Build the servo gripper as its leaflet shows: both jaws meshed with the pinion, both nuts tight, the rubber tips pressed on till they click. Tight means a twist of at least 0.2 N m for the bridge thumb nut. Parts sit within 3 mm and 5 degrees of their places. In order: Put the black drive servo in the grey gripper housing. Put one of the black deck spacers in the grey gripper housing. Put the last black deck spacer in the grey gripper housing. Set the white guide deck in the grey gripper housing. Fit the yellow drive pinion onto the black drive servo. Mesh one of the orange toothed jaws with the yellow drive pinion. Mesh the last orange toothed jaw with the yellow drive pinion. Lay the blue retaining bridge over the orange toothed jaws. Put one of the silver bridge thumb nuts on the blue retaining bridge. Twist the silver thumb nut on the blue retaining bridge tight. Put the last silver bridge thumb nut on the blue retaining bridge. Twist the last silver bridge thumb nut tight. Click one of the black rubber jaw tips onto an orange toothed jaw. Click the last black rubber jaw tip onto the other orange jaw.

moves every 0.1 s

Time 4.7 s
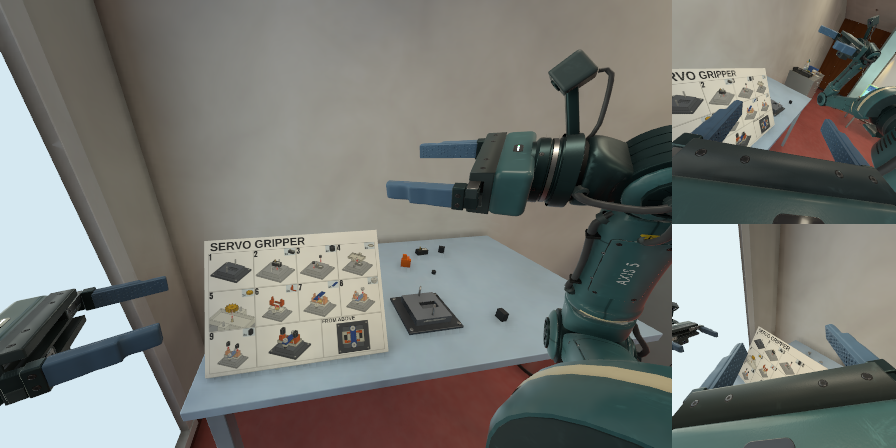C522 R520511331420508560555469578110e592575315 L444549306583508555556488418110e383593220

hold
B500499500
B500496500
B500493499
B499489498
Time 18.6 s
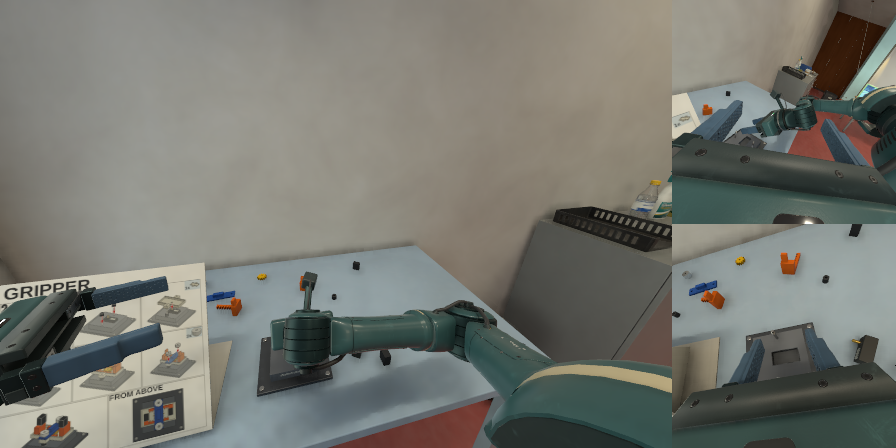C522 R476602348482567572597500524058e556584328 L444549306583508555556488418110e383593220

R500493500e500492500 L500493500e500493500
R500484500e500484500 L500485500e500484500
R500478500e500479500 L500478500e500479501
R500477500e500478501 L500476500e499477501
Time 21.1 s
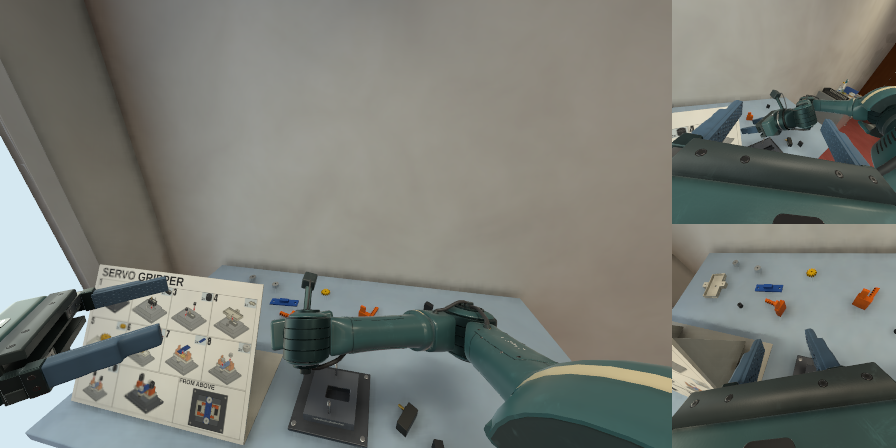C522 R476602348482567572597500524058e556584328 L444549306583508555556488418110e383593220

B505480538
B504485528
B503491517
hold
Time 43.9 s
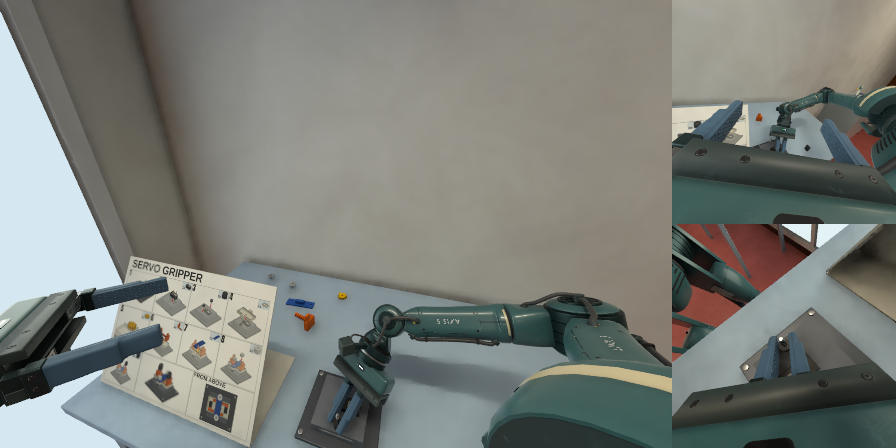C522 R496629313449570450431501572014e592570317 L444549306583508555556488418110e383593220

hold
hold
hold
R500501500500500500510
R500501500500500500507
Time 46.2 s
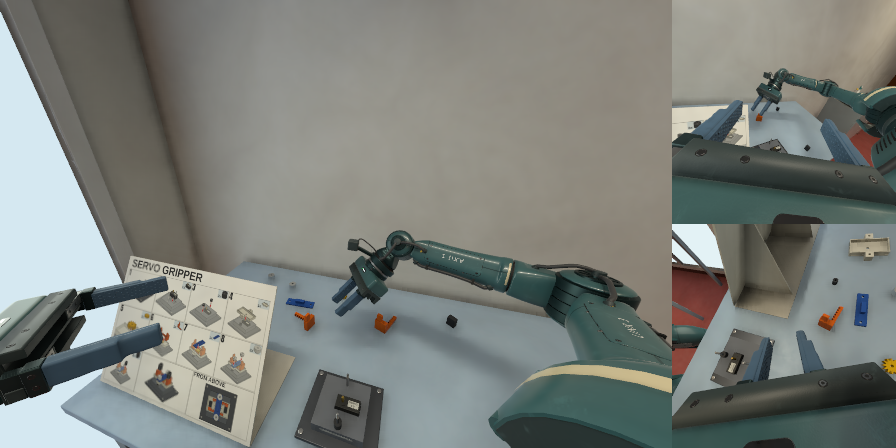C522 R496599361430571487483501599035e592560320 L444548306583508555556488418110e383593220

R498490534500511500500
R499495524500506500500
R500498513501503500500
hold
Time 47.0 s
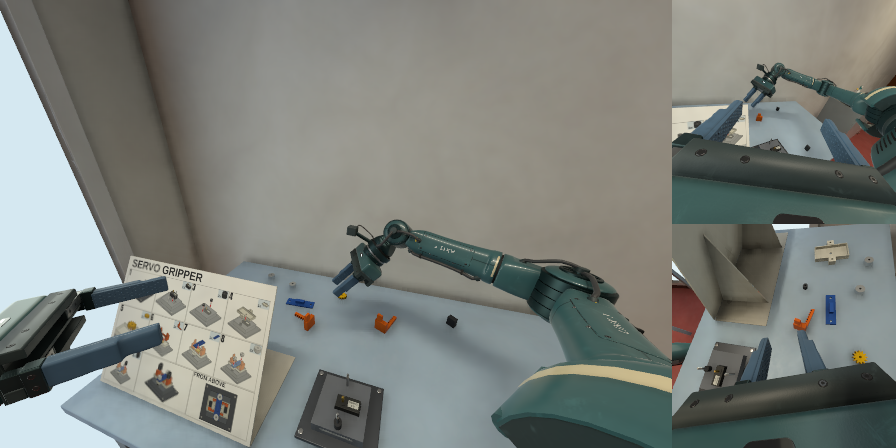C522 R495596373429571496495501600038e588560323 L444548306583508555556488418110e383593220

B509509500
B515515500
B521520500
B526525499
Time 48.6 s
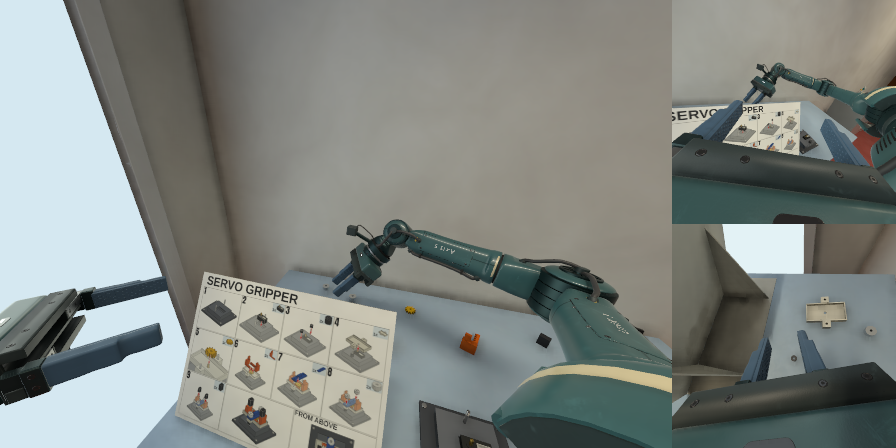C522 R495596373430571496495501600038e588560323 L444549306583508555556488418110e384593220

hold
hold
hold
hold
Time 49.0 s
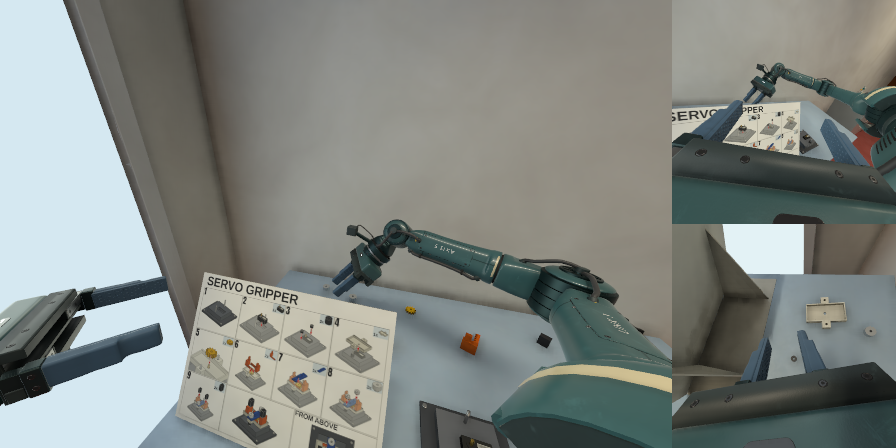C522 R495596373429571496495501600038e588560323 L444548306583508555556488418110e383593220

R501515500
R502531500
R502540499
R502542499
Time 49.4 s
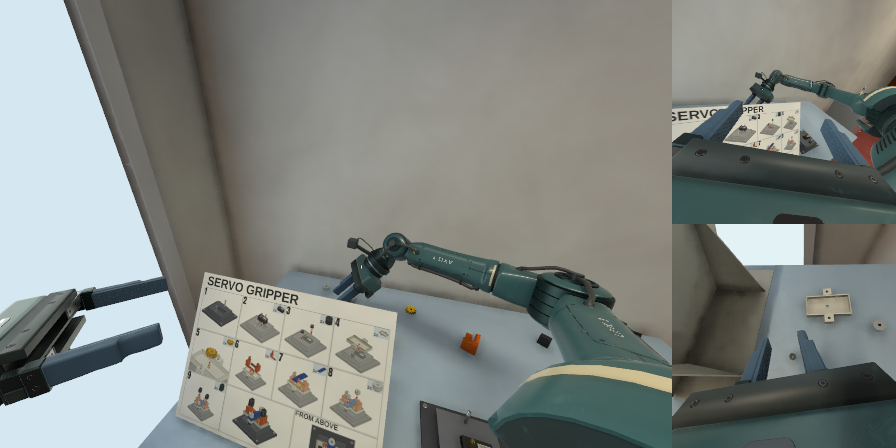C522 R496607373429571496495501600038e588563322 L444548306583508555556488418110e383593220

R503539499
R503535500
R502528500
R501522499
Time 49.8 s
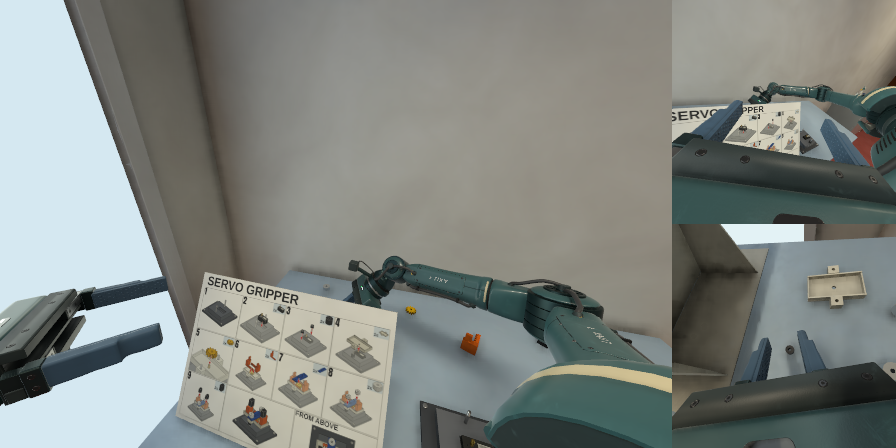C522 R497623372429571496495501600038e586569322 L444548306583508555556488418110e383593220

R501516500
R501511500
R500508500
R500505500
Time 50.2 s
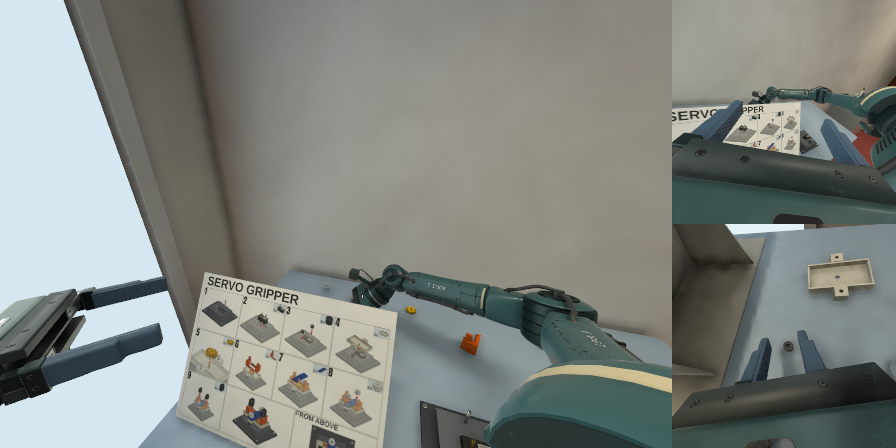C522 R497628372429571496495501600038e585571321 L444548306583508555556488418110e383593220

R500503500
hold
hold
hold
hold
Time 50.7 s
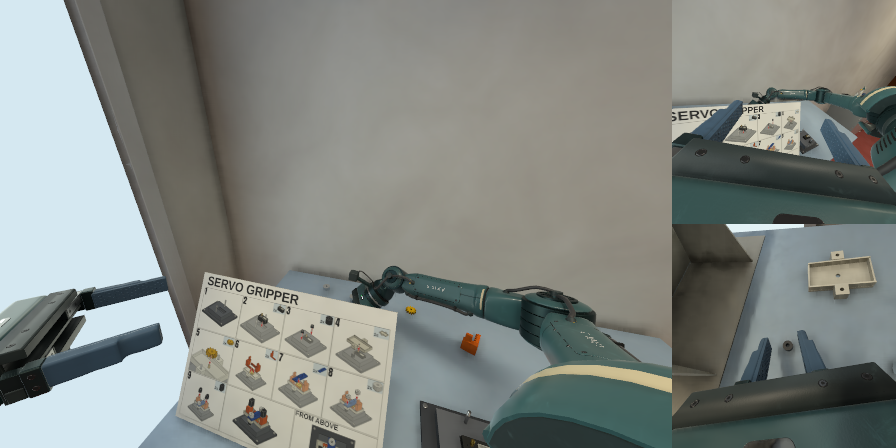C522 R497629372429571496495501600038e585572321 L444548306583508555556488418110e383593220

R498508500
R496517501
R496519500
R497514500
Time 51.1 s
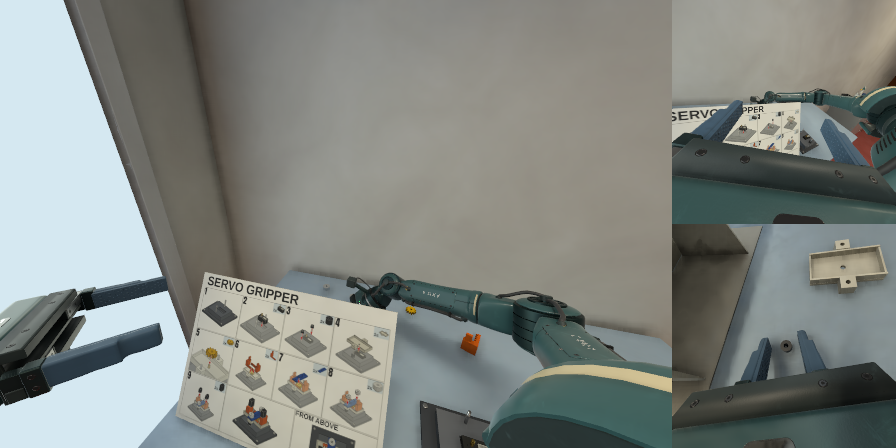C522 R496636372429571496495501600038e583574321 L444549306583508555556488418110e383593220

R499508501
hold
hold
R500500499500500500462
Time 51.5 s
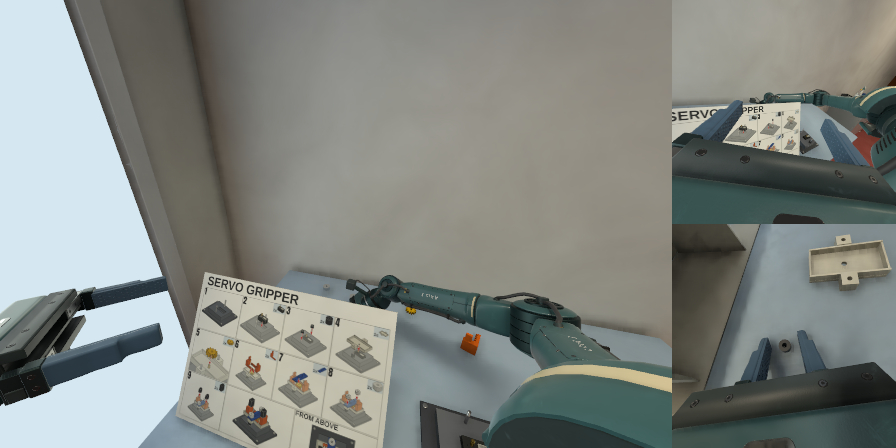C522 R495637372429571496495501600038e582575322 L444548306583508555556488418110e383593220

hold
R500500500
hold
hold
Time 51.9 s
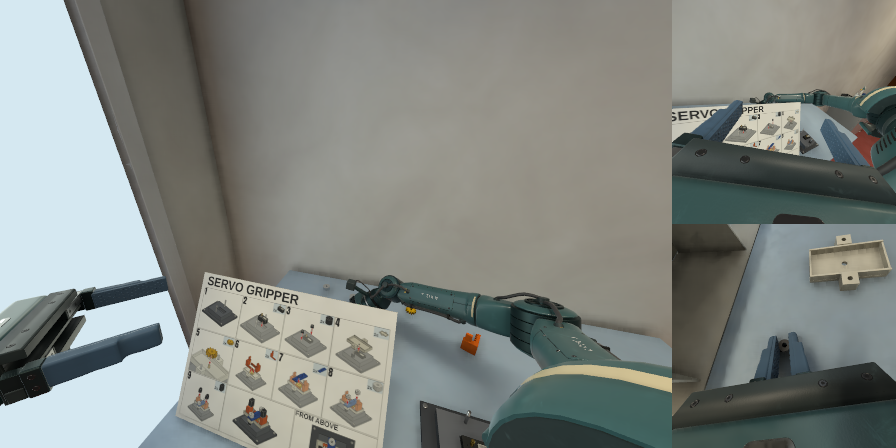C522 R495637372429571496495501600014e582575322 L444548306583508555556488418110e383593220

hold
R500499500
R500494500
R500488500
R500483500
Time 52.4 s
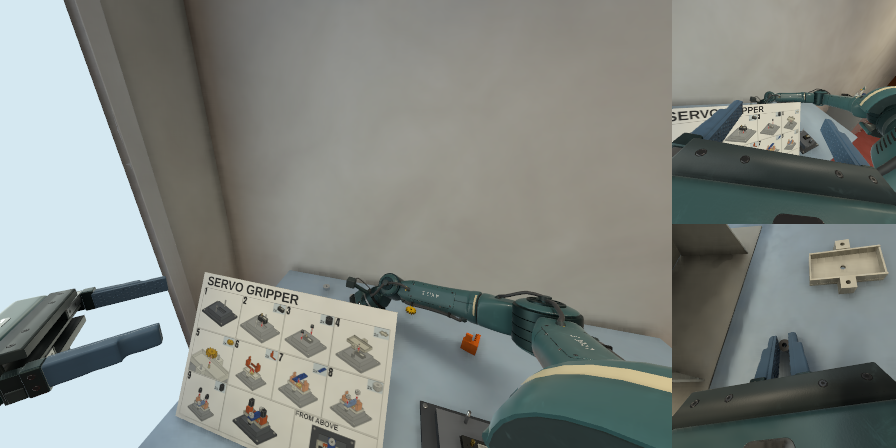C522 R495634372429571496495501600014e583574322 L444548306583508555556488418110e383593220

R500482500
R500489500
R500497500
hold
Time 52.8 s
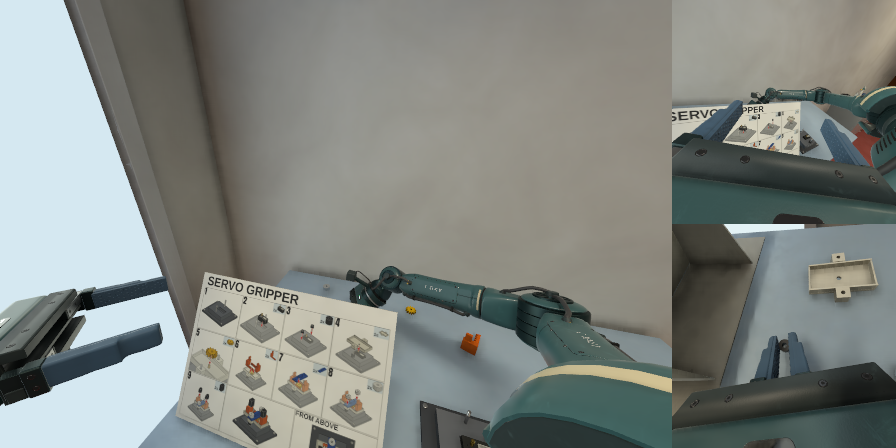C522 R495629372429571496495501600014e584572322 L444548306583508555556488418110e383593220

hold
R510495491
R521491480
R530489473500501500500
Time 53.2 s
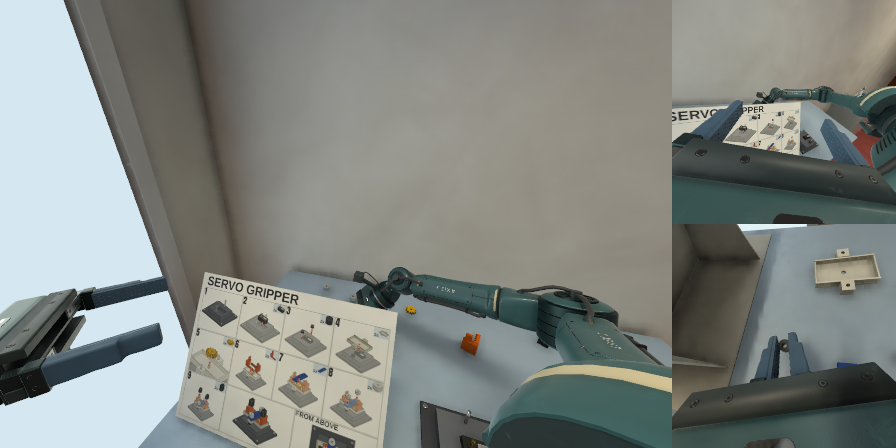C522 R501627367429571497495500600014e590569319 L444548306583508555556488418110e383593220

R535489468
R536489466499501501500
R536490467499502501500
R537490467
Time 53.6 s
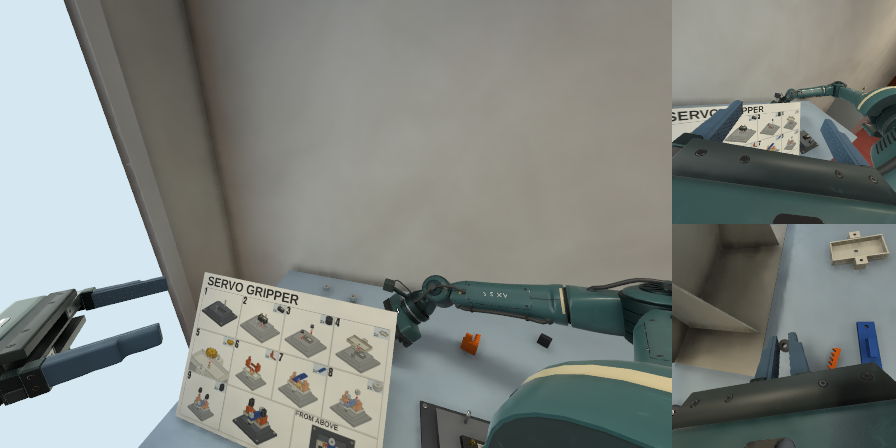C522 R518622352429570498498501600014e605556307 L444548306583508555556488418110e383593220

R537491466499501500500
R536491466
R536491467500501500500e513459470
R537491467500501500500e511464466
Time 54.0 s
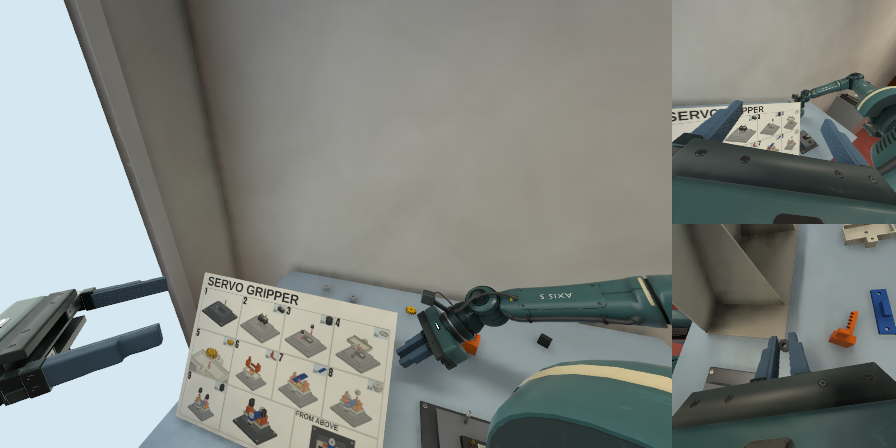C522 R534618337429571500500500600014e613537294 L444549306583508555556488418110e383593220

R537491467500501500500
R535492467499501500500
R531493470499501500500
R527495474
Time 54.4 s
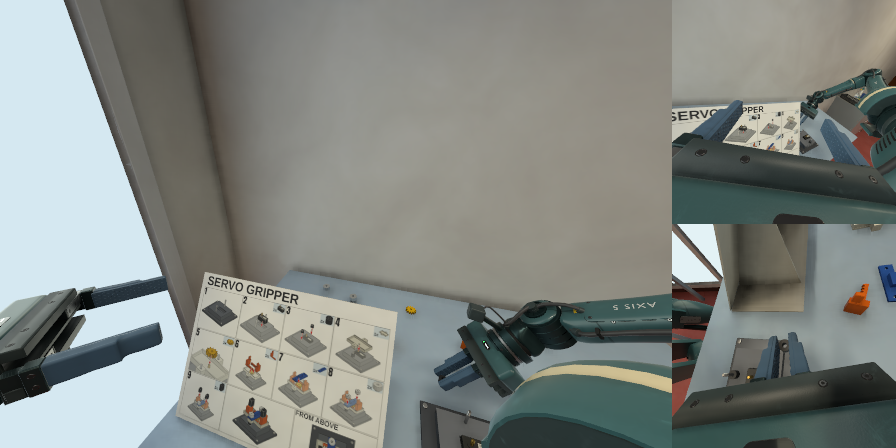C522 R549614324429571501502501600014e616524279 L444548306583508555556488418110e383593220

R524497478500500500500
R519500483
R514503487
R510507491499500500500
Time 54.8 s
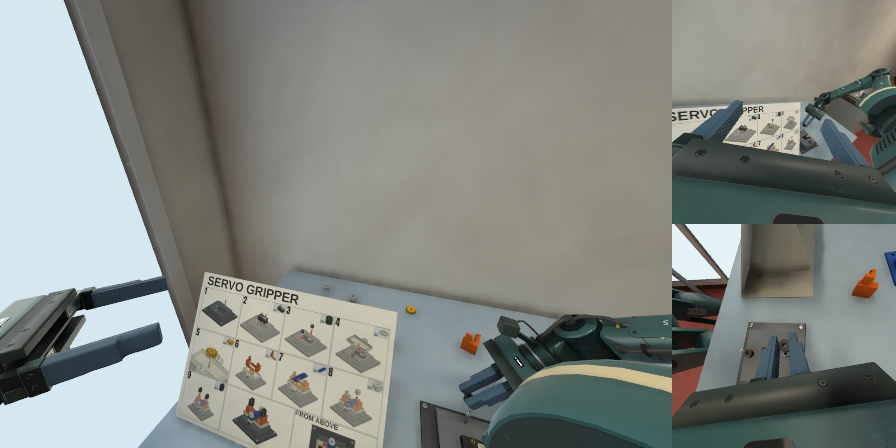C522 R557614317429570501502500600014e617520270 L444548306583508555556488418110e383593220

R506508495
R503507498
R501506499
hold
